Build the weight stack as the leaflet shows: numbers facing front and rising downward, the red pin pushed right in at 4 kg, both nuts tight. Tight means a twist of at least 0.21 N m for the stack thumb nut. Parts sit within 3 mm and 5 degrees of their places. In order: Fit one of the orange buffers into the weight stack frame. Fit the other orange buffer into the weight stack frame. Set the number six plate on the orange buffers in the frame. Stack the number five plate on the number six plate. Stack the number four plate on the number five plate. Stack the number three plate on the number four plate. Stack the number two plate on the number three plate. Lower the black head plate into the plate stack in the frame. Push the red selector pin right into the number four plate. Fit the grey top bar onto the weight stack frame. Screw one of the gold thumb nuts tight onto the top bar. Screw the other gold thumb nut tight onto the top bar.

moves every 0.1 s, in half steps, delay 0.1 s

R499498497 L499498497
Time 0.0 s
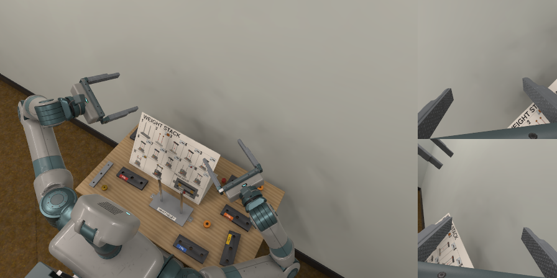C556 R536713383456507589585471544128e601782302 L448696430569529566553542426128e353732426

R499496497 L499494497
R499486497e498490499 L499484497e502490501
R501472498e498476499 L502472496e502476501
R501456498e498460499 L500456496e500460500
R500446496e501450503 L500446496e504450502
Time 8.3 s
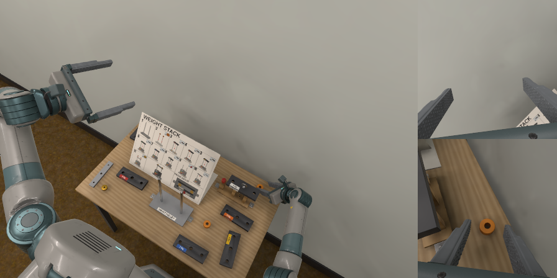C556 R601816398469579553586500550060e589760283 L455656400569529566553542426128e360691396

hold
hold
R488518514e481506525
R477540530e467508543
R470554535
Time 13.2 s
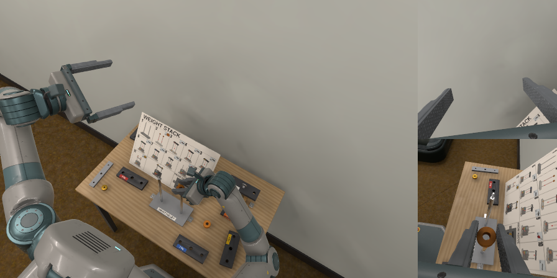C556 R497756366447579531550500587033e576761300 L455656400569529566553542426128e360691397

R503500497
hold
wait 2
R504506500498500495500e507488505
R507514503497500492500e515478506
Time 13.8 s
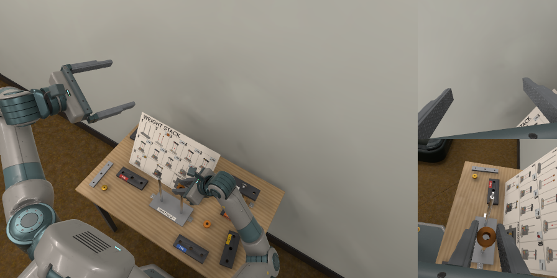C556 R498757366447579531550500587033e576761300 L455656400569529566553542426128e360691397

R507524503497500492500e524478499
R504532500e518492488
R501534498
R500534496
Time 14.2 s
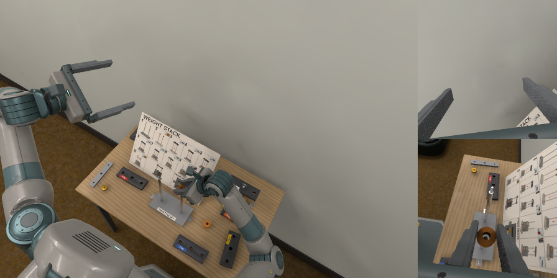C556 R499761366450582529550500587033e580759299 L455656400569529566553542426128e360691397

R500522496
hold
R501500498
hold
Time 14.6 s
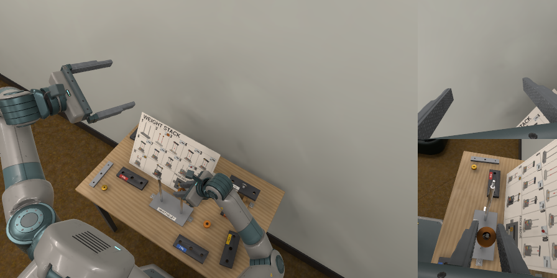C556 R499765366450581529550500587033e579760297 L455656400569529566553542426128e360691397

hold
R501524498
R499554497
R500588496
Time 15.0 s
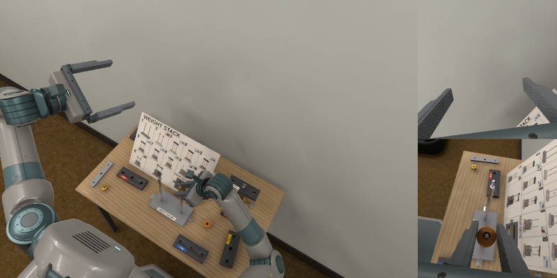C556 R499768367450581529550500587033e579762295 L455656400569529566553542426128e360691397

R502606496
R503618497
R502622496500500500500
R502622496e478548443
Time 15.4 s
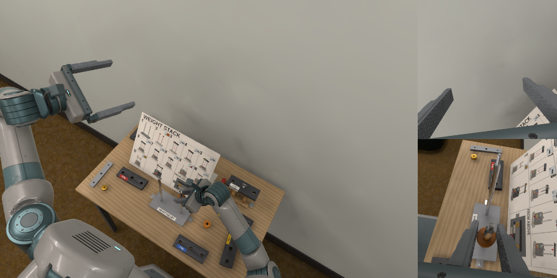C556 R499787366450581529550500587033e577771284 L455656400569529566553542426128e360691397

R502620496
R501616498
R501610498
R501590498
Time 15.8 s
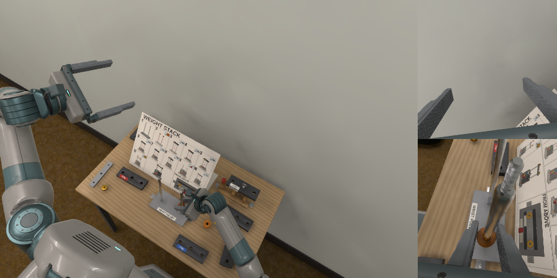C556 R499809366449581528549501587033e573778275 L455656400569529566553542426128e360691397

R502566496
R502546496
R501534498
R501520498
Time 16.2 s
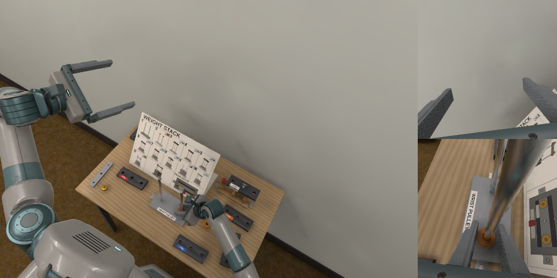C556 R499822366450581529550500587033e571781272 L455656400569529566553542426128e360691397

hold
hold
R501500498500500500517
hold
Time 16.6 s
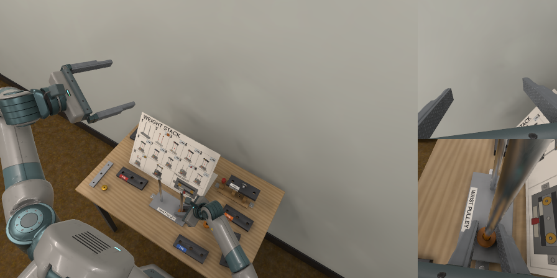C556 R499824366450581529550500587033e571781272 L455656400569529566553542426128e360691397

hold
hold
R502496494
R516486487
R532474481
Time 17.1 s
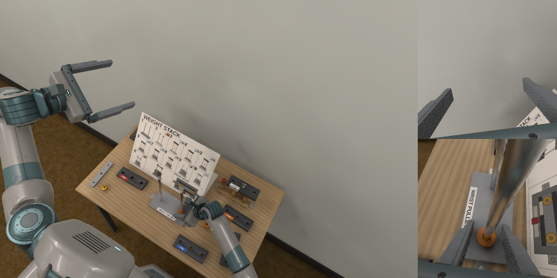C556 R499824366450581529550500587050e571781271 L455656400569529566553542426128e360691397

R542466476
R540468475
R527478483
hold
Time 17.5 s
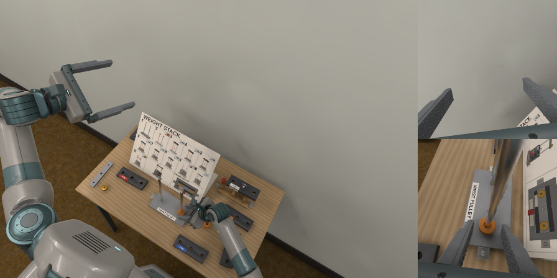C556 R506819362450581529550500587050e577778267 L455656400569529566553542426128e360691397

hold
hold
hold
hold
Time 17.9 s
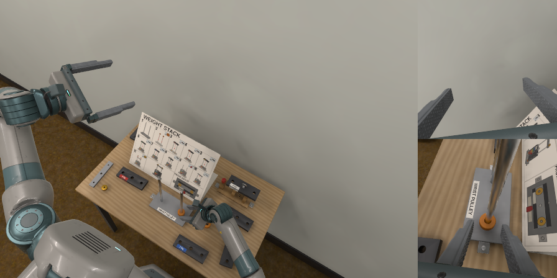C556 R506818362450581529550500587050e578778267 L455656400569529566553542426128e360691397

R502492496e496496500 L502490496e502496501
R501480498e496484500 L502480496e502484501
R499464497e497468501 L500464496e502470501
R499452497e499456502 L500452494e502456501
R500440496e503448503 L500440494e507446503
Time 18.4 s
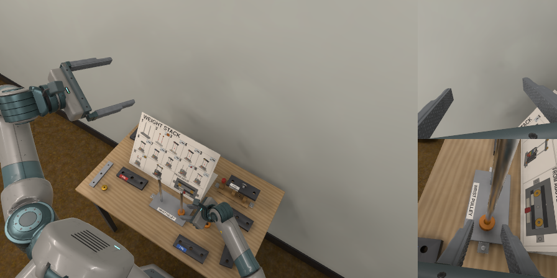C556 R506814362450581529550500587050e577773267 L455652400569529566553542426128e360686397

R502438496e503448503 L502438496e507446503
R501444498e501450503 L502444496e506450502
R501448498e499452502 L502448496e502454501
R501450498e499450502 L502450496e502454501
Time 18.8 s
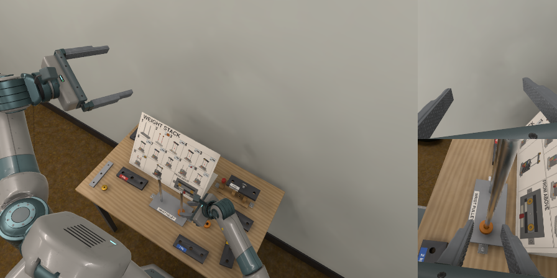C556 R507803362450581529550500587050e578764268 L455641400569529566553542426128e361676397

R499448497e499450502 L500448496e500454500
R499450497e499450502 L500448496e500454500
R501450498e499450502 L500448496e500454500
R501448498e499450502 L502448496e502452501
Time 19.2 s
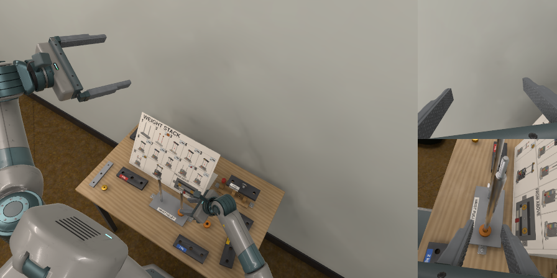C556 R506794362450581529550500587050e577755268 L455632400569529566553542426128e361667397

R501448498e499450502 L502448496e502454501
R501450498e500450500 L502450496e502454501
R501450498e500450500 L502450496e502454501
R500454496e500450500 L502452494e498456499
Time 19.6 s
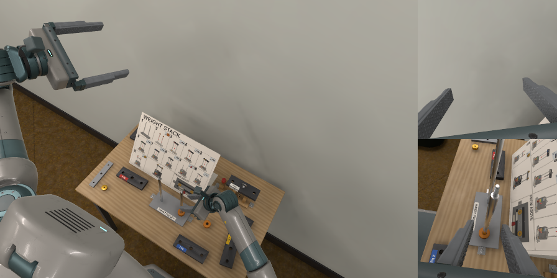C556 R506785362450581529550500587050e577745268 L455623400569529566553542426128e361658397

R500462496e497454497 L500460494e494462498
R502476496e498468499 L500476496e494478498
hold
L502496496
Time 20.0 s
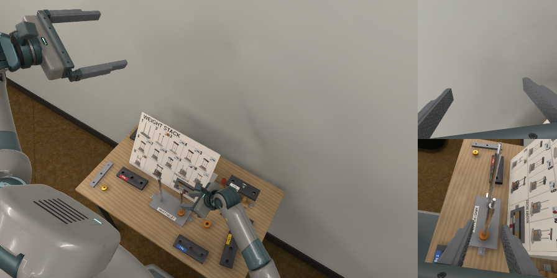C556 R506779362450581529550500587050e577739267 L455618400569529566553542426128e360653396

hold
hold
hold
hold
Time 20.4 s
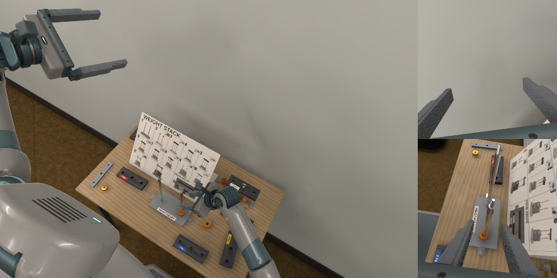C556 R507779362450581529550500587050e577739267 L455617400569529566553542426128e360653397

R499500497505502509500
R499504497511504520500
R500508494516506530500
R504506495521506534500
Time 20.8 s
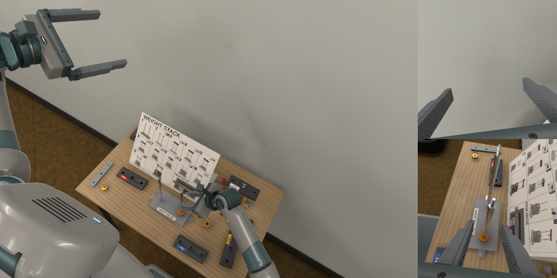C556 R506780362444576532551501586050e577741261 L455617401569529566553542426128e360653397

R504506495523506538500
R504506495523508538500
R504506495523508540500
R506506496523510538500
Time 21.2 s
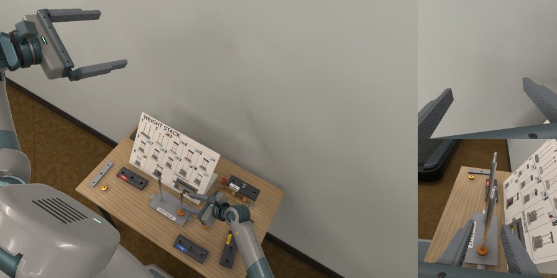C556 R507781361430557544554501584050e575744248 L455617400569529566553542426128e360653397

R508506497523510538500
R508506497523512538500
R510508496522518537500
R514512493521522534503
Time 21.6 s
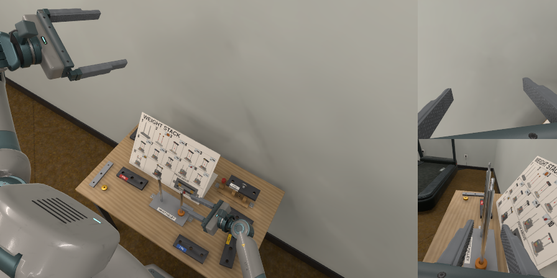C556 R508783361423532555559503581050e567749239 L455617400569529566553542426128e360653397

R516514493518528531500
R518518494514532529500
R520520493507538525500
R523524492502540520500
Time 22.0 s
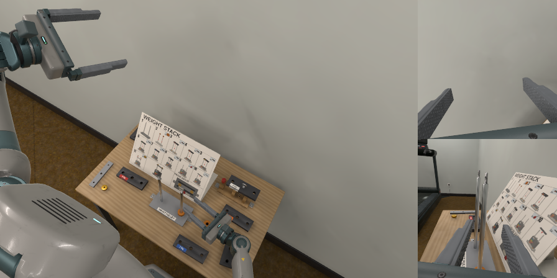C556 R511786360429511570571509570053e551756230 L455617400569529566553542426128e360653397

R523524492499542519500
R522524494496542516504
R522524494494542515500
R525524493494544515500
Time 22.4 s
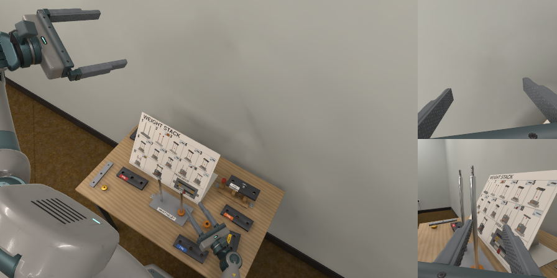C556 R515791359449505586585518550057e536758221 L455617400569529566553542426128e360653397

R525528491493544512500
R526530489490544509500
R526530489485542505500
R524532488480540501503
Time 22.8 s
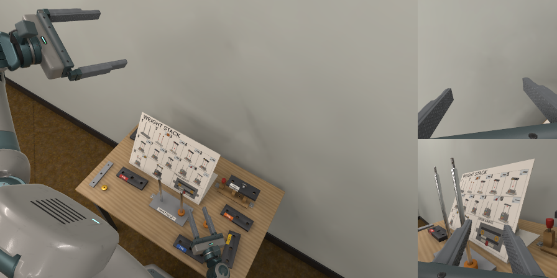C556 R520796358473507596593526524057e520759215 L455617400569529566553542426128e360653397

R522532489476536495500
R520528489474530494500
R518520492475524492500
R516516492477518493500e660480509
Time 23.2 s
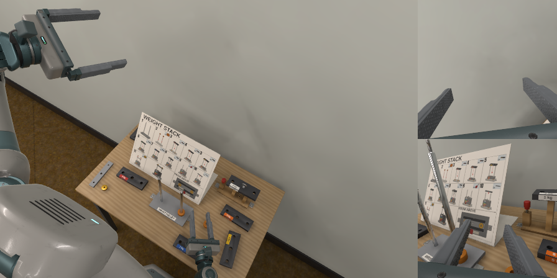C556 R523802356495522597597526499060e526757211 L455617400569529566553542426128e360653397

R516518487477516493500e647478526
R515522485473514493500e611482535
R512524486466516493500e584488543
R512526486462518493500e558494548
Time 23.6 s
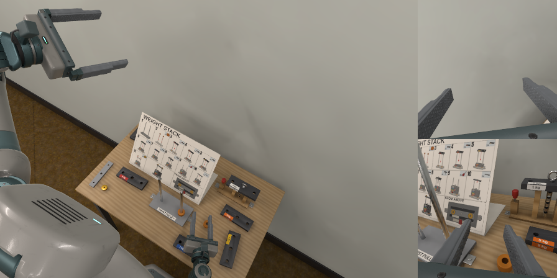C556 R526805355508539592597519484060e547754216 L456617400569529566553542426128e360653397

R513528484459520494500e533500550
R514526482460522497500e512506550
R514524482460522497500
R514524482461524499500
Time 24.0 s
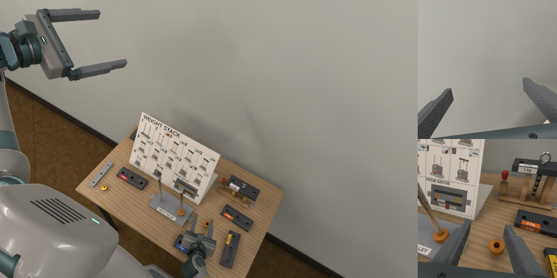C556 R528810352519557580594512469060e551755224 L455617400569529566553542426128e360653397

R511522483461524501500
R509520482464522503500
R509516484469520502500
R507512488478514502500
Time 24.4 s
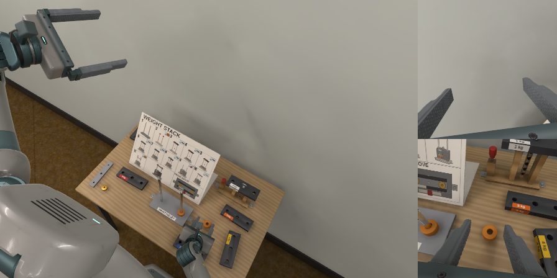C556 R530814350528574561589503455060e547757233 L455617400569529566553542426128e360653397

hold
R502500494496504500500
R502498496
hold
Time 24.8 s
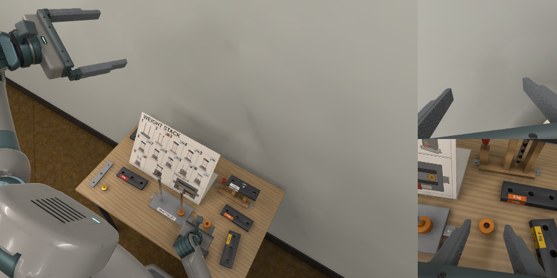C556 R531815349531579553587500450060e546758235 L455617400569529566553542426128e360653397

hold
R508522512
R515546526
R519560532
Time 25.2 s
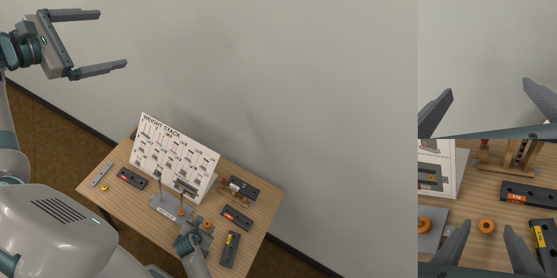C556 R531818350531579553586500450060e545758237 L455617400569529566553542426128e360653397

R517554527
R509536515
hold
R501502498500498500500
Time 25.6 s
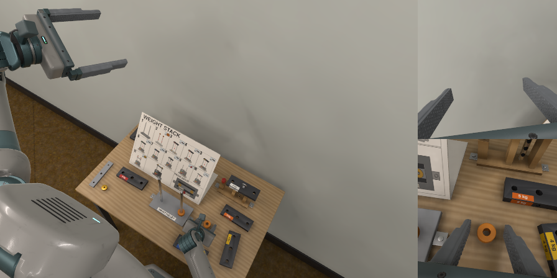C556 R534827355531579553586500450060e545758241 L455617401569529566553542426128e360653397

R502498496500498500467
hold
R501498498500500500500
hold
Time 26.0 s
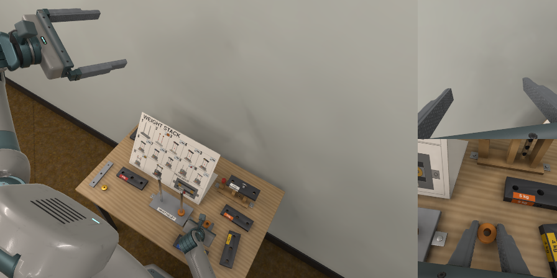C556 R534827354531579554587500451033e545758241 L455617400569529566553542426128e360653397

hold
hold
R499470497
R498440499502496501500
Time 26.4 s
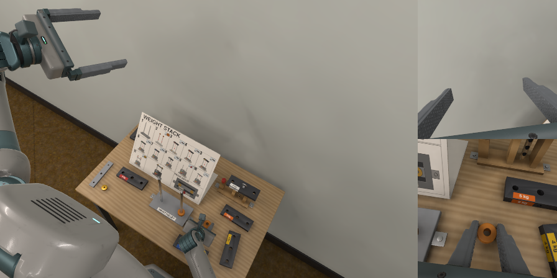C556 R534826354531579553587500450033e546758241 L455617400569529566553542426128e360653397

R493408506506488500500e531490489
R487392510511476500500e547484487
R479380513513468499500
R473376517513462501500
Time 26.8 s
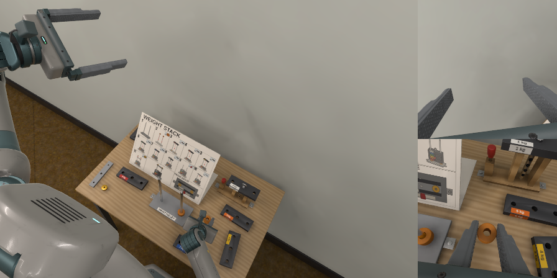C556 R531805357522575562593502464033e553755239 L455617400569529566553542426128e360653397

R470374520510458502500
R469376524503456503500
R466376525497458503500e577458564
R463378526490458503500e568456586
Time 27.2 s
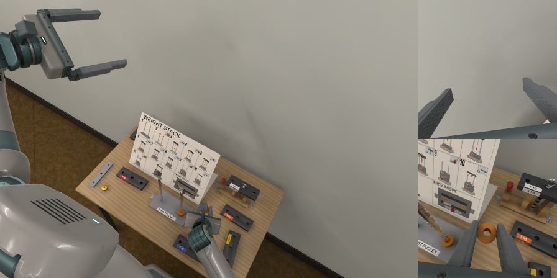C556 R526785361506574567599504487033e568749245 L455617400569529566553542426128e360653397

R463382528485460500500e557452610
R461386532481460499500e546448629
R451392534480464496500
R440400536480470496500
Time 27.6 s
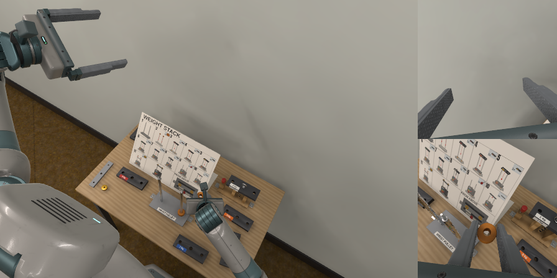C556 R518762367490581557599503513033e576740266 L455617400569529566553542426128e360653397

R422414537484480496500
R404432539491492496500e434482635
R392458538500504496500e405502610
R383478537505514498500e388516584
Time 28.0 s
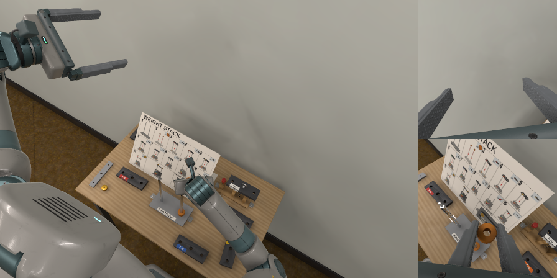C556 R503752374489585552598501518033e566736291 L455617401569529566553542426128e360652397

R383496532513522499500e379526558
R387510527515526500500e379530537
R410524519515524500500
R436532513511516500500
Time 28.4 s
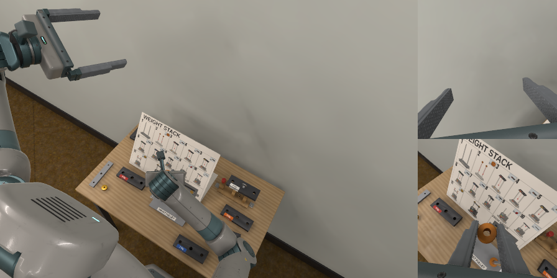C556 R482753380498581559600500503033e545741299 L455617400569529566553542426128e360652397

R467526506506508500500
hold
hold
hold
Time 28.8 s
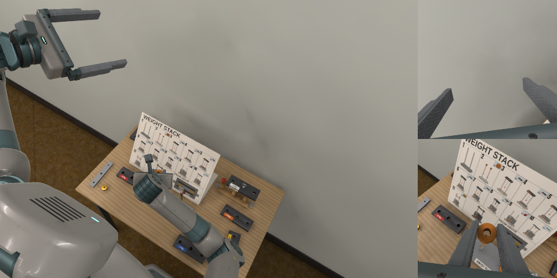C556 R478757381500579561600500500033e541743298 L455617400569529566553542426128e361652397

hold
R500510496
R500522496
R500532496
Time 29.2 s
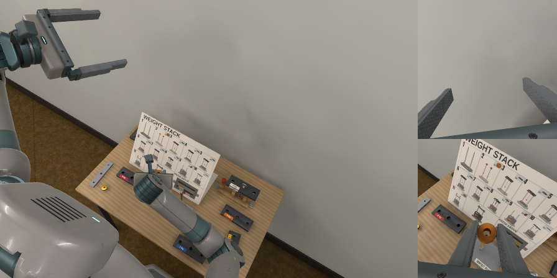C556 R478758381500579561600500500033e541743298 L455617400569529566553542426128e360652397

R502532496501500503500
R502530496
R502528496
R500518496
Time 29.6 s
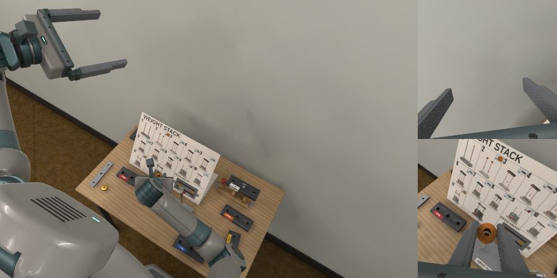C556 R478764381500579562600501500033e543745294 L455617400569529566553542426128e360652397

R499508497
hold
hold
hold
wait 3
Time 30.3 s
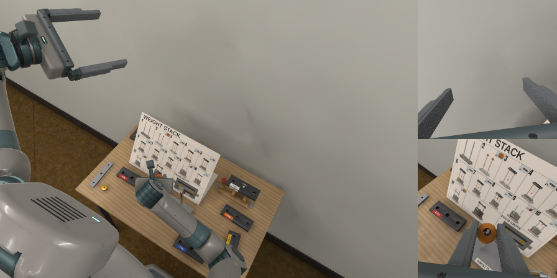C556 R478766381500579562600500500033e543745294 L455617400569529566553542426128e360652397

R499496497
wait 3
R500524496
R500554496e497516475
R500590496500500500500e497522460
R499608497e496524457
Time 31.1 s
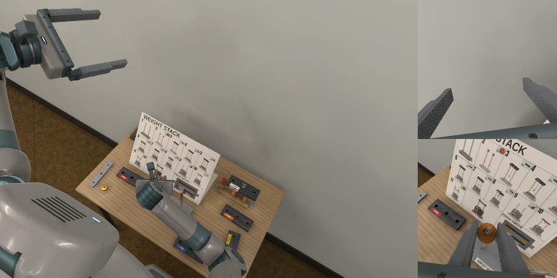C556 R478774381500579561600500500033e542747290 L455617400569529566553542426128e360652397

R499618497e498520458
R500622496e494520461
R502622496
R502622496
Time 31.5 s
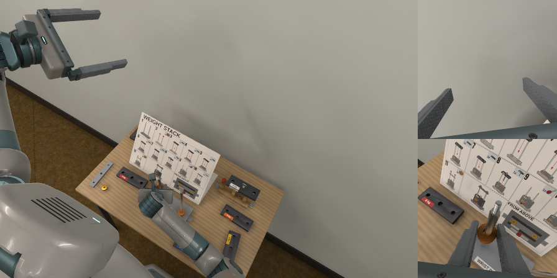C556 R478796381500579561600500500033e541751283 L455617400569529566553542426128e360652397

R501618498
R500612496
R500590496
R500566496
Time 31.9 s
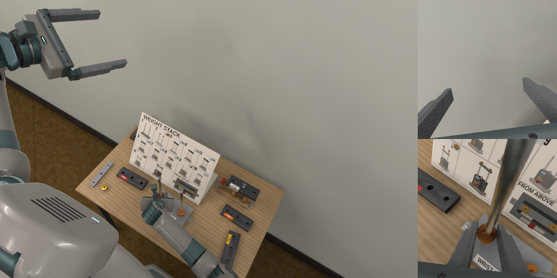C556 R478816381500579562600500500033e538753280 L455617400569529566553542426128e360652397

R502546496
R501534498
R501520498
hold
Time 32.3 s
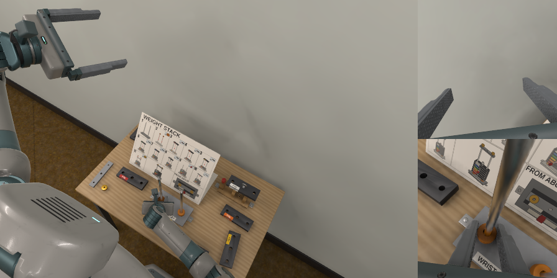C556 R478824381500579561600500500033e536753279 L455617400569529566553542426128e360652397

hold
hold
R501498498500500500517 L497520514495506502500
R500496494 L491544533490512503500
